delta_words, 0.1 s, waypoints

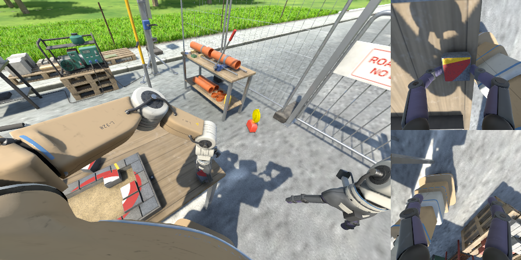R 379 477 90, 0 100 0, 88 0 -47, 126, tips 0 -74 146, 0 74 147. L 36 639 287, 0 100 0, 55 0 -84, 48, tips 0 34 146, 0 -30 147. Base. Camera 1483, 0 73 68, 100 0 0

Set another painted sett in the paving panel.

R right 0 tipaway 0t500500500i500500500 L left 1 up 52 ccw 1 close 15t500488498i500520495 B500499500
